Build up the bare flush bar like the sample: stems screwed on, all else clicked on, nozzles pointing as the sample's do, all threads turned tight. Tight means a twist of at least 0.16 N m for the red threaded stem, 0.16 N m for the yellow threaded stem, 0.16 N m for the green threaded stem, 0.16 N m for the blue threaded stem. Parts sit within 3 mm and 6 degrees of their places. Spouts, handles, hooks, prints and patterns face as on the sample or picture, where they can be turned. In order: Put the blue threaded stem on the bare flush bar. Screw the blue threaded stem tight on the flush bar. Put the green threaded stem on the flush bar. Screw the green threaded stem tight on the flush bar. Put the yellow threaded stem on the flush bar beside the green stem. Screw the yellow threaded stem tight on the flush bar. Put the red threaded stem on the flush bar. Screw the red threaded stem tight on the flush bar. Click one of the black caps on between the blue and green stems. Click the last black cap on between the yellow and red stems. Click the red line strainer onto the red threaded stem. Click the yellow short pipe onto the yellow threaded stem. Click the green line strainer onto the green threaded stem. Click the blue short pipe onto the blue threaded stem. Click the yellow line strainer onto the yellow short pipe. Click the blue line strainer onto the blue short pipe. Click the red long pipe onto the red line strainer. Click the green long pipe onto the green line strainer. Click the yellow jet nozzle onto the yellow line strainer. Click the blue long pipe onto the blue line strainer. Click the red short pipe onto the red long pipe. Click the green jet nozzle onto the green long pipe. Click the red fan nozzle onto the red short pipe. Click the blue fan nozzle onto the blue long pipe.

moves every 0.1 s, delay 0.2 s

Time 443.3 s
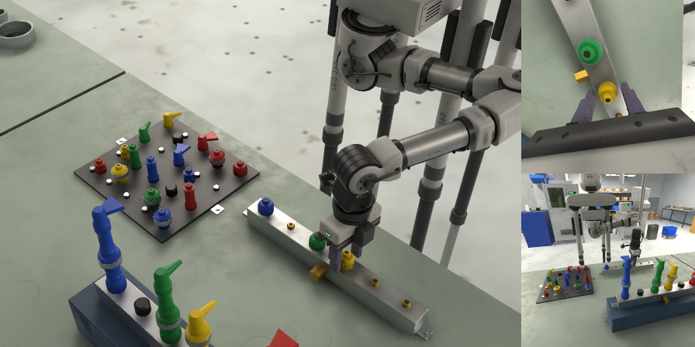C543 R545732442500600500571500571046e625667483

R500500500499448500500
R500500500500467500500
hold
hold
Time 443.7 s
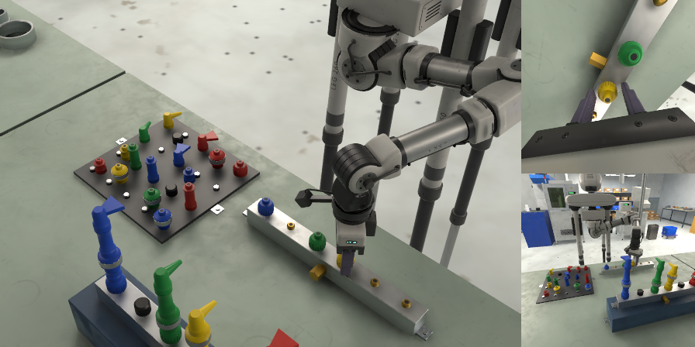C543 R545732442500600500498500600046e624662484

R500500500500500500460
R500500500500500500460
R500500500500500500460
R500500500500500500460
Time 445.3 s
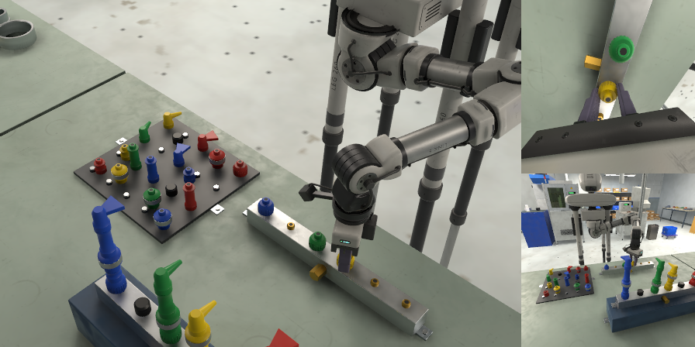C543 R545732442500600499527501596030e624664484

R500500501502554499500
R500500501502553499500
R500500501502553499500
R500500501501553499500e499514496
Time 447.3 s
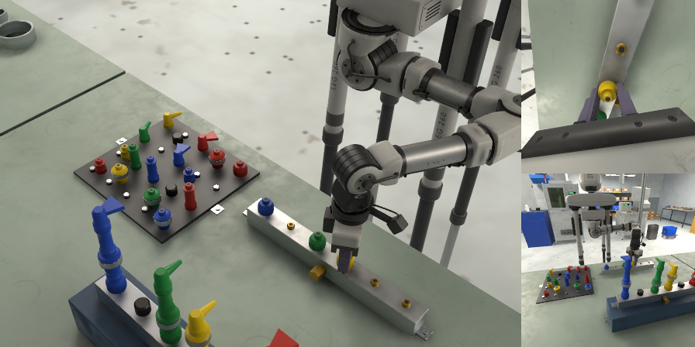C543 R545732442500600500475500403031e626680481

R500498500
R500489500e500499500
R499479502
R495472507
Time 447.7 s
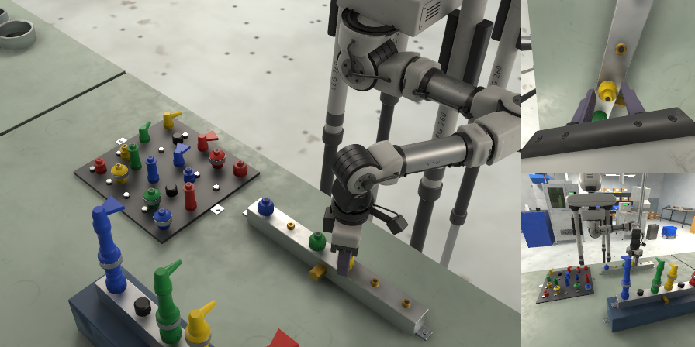C543 R545731442500600500475500403046e626680481

R490469514
R483474524500499500500
R478482533
R473491540500499500500
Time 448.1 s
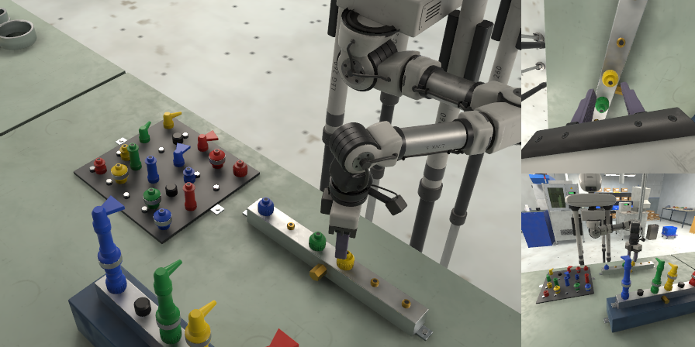C543 R543720445500600500474500403046e624675480

R470498544
R469503546501499500500
R469507546501498501500
R468509545
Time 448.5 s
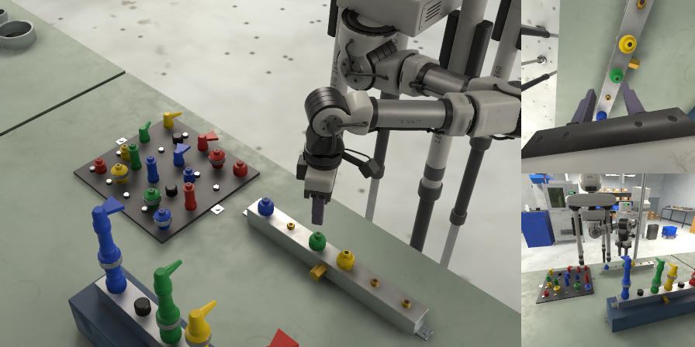C543 R532716461500600499476499403046e619670477

R469510545500499500500
R469511546500499500500
R469512546
R469512545501499501500
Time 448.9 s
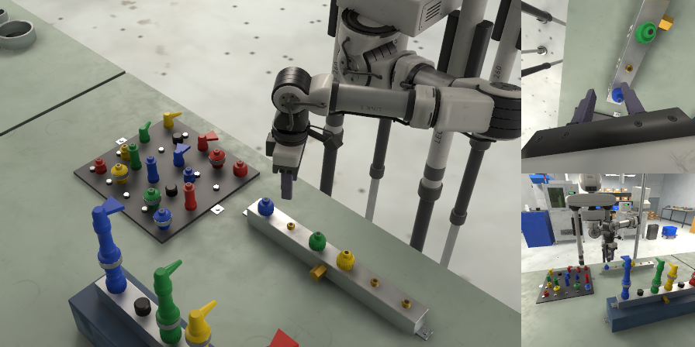C543 R518719481500600500478500402046e607666470

R469512544
R470513544500499500500
R472514541500499500500
R478513532500499501500
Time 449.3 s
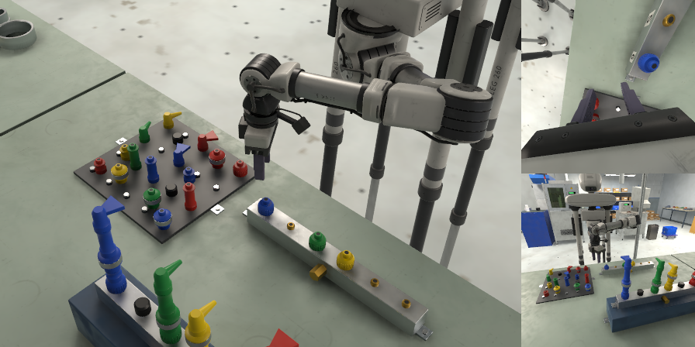C543 R507724498500600500479500402046e587661463

R485512522
R493507511
R498502503
hold
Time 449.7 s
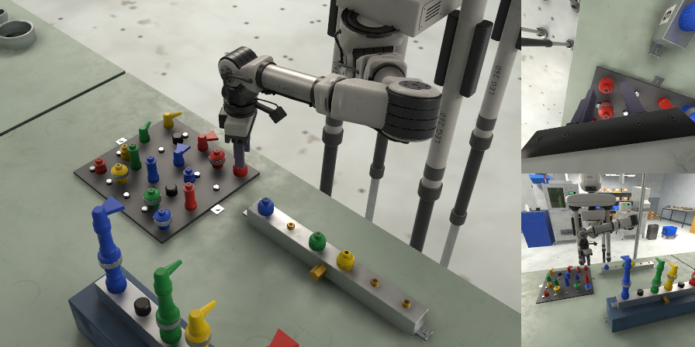C543 R495730514500600500481500402046e566659461

hold
hold
R499507500
R499514501
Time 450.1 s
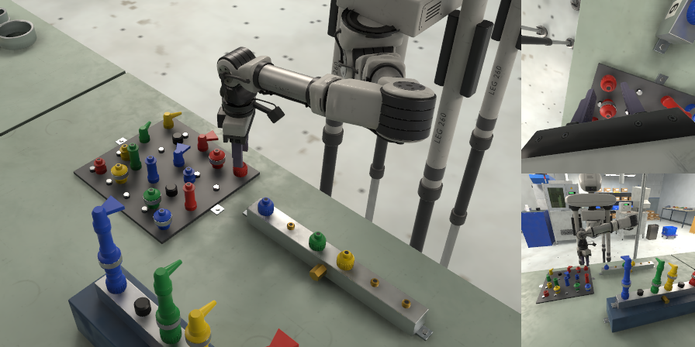C543 R495731515500600500481500402046e565659461

R499519501
R500519500
R500515500
R500509500
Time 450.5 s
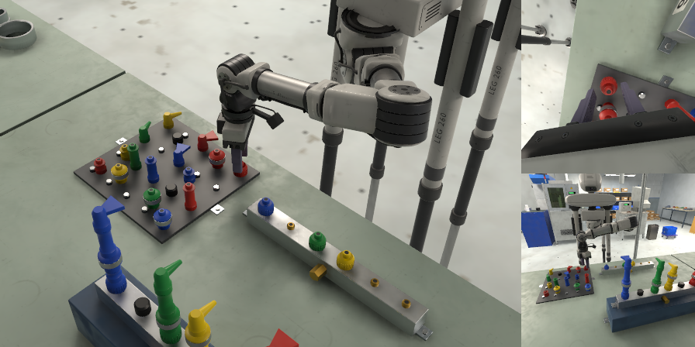C543 R494736515500600500481500402046e564661460

R500504500
hold
hold
R500500500500500500460
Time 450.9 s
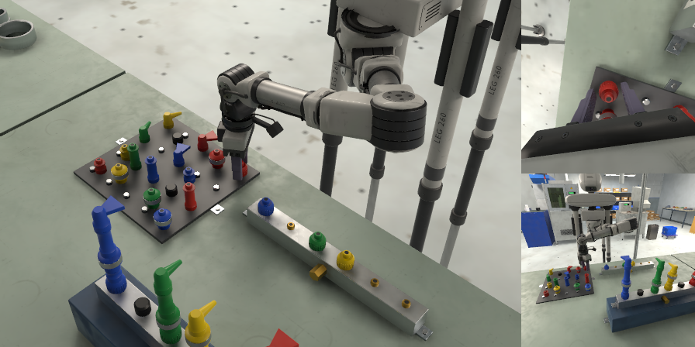C543 R494740515500600500481500402046e562663460

R500500500500500500460
R500500500500500500460
hold
R500500500500500500460
hold
R500499500
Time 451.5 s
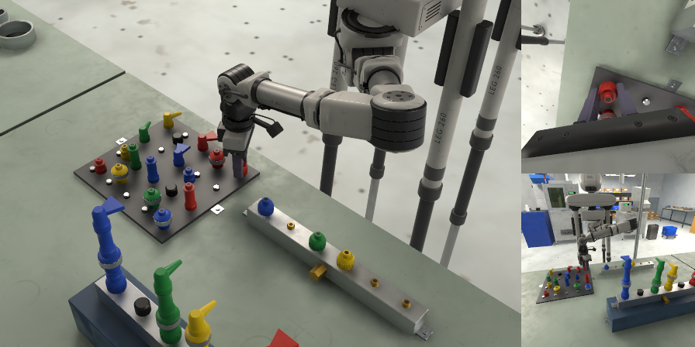C543 R494740515500600500481500402031e562663460

R500491499500499500500
R502483497500498500500
R509480488500493500500
R517480478500488500500
R525482469500485500500
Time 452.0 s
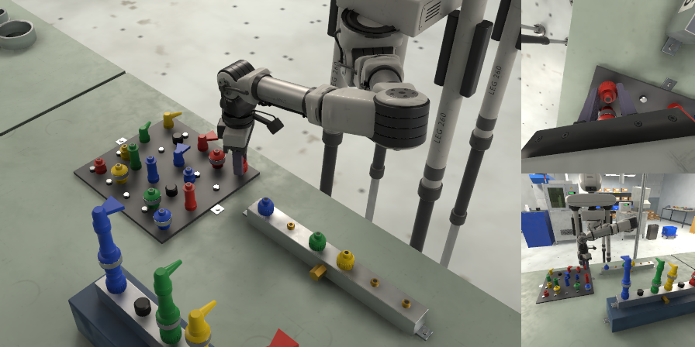C543 R495737515500600500482500402031e564661460

R529485463500483499500
R531488460500482499500
R531490459500481500500
R532491460500481500500e551505519
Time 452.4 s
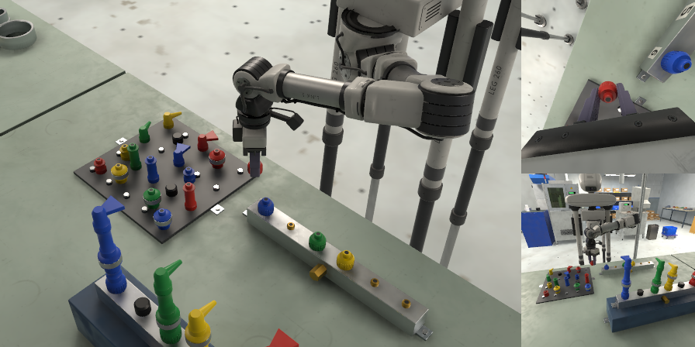C543 R504729503500600500503500400031e585658464

R532491460500482500500
R531492459500482499500
R531492459499482499500
R531492459499482499500
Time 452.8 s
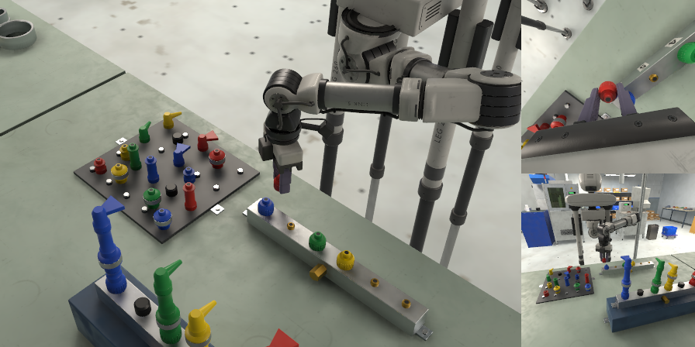C543 R518725485499600501531501405031e607660472

R532492459499482500500
R532492459500482500500
R531492459500481500500
R531492460499481499500
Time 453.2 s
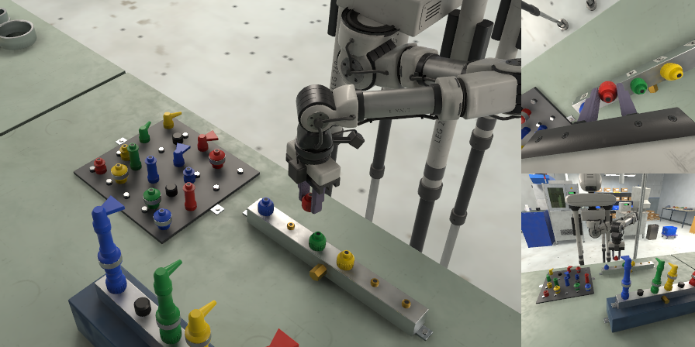C543 R532721468500600500555500416031e620660482

R532492460499482499500
R532492459500482500500
R531492459500482500500
R531493459499482499500
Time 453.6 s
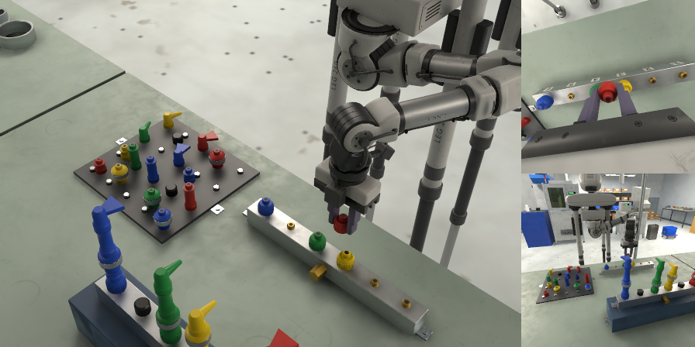C543 R545718450500600500576500435031e627659488

R531494460499482499500
R531495460499482500500
R530496462499483500500
R523499469499486500500
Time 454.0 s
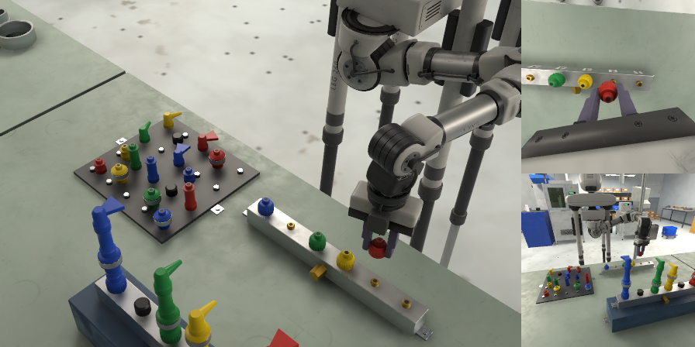C543 R559715433500600500591500458031e628659490

R515502479500490499500
R508502489
hold
R500500500499500500500
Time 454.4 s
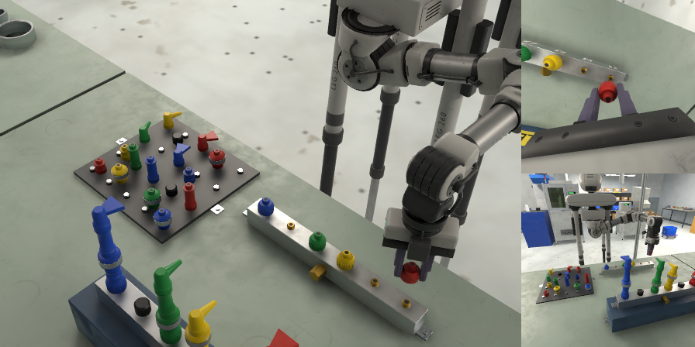C543 R569714419500600500597500478031e627659488

hold
hold
R499508500
R498518501
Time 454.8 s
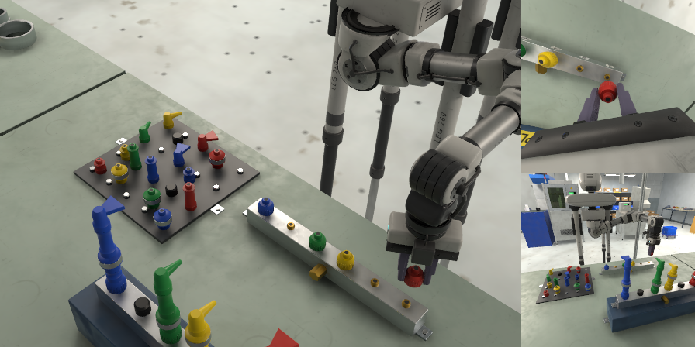C543 R570714418500600500598500479031e627660488

R499526501
R500529500
R500525500
R499518500
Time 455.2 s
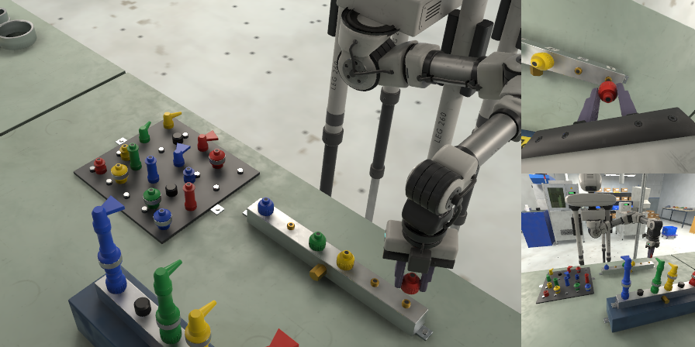C543 R570721419500600500598500479031e628662487

R500511500
R500508500
R500506500
R500504500500504500500
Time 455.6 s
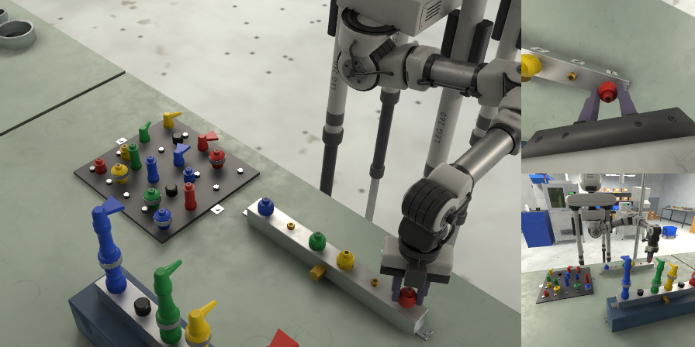C543 R570729418500600500598500479031e628666486

R500503501501521500500
R500503501501540500500
R499503501501550500500e502514498
R499503501502553500500
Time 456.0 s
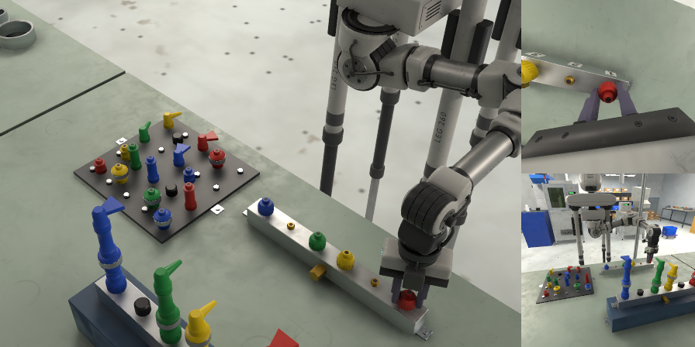C543 R570731418500600499594499467031e628667486

R499503501502553500500
R499503501502553500500
R499503501502553500500
R499503501502552500500
